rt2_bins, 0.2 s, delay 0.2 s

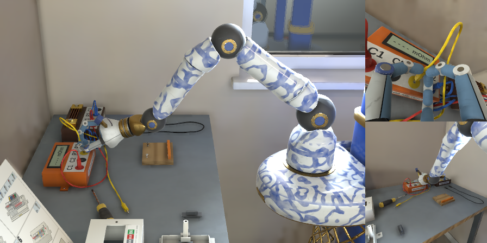R 736 -212 88, 88 -31 -35, -29 -95 11, 4, tips 0 -14 133, 5 5 132, -5 8 132. Base. Camera 757 1198 833, -22 -87 -44, -97 24 1

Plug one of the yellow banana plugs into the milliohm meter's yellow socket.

0 128 128 123 141 143 124 222 128 129 127 127 127 128 129 128 128 128 128 128
